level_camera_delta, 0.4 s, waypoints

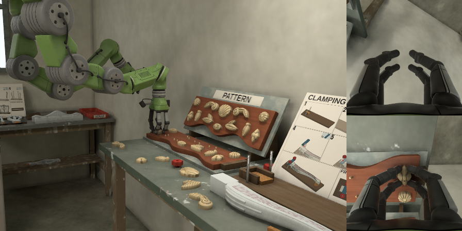R -59 324 1461, 1 100 0, -51 0 86, 8, tips 19 -11 146, 18 13 146, -18 13 146, -18 -12 146. L -183 166 1706, 45 80 40, -78 13 61, 19, tips 19 17 147, 18 -18 147, -18 -18 147, -18 17 147. Base. Camera 371, 0 17 99, 100 -2 0

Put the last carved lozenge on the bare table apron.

R500482500500500500505t500497499i500504499m500503499r500497499 L500500500500500500501t500501500i500500500m500500500r500500500 B500500500
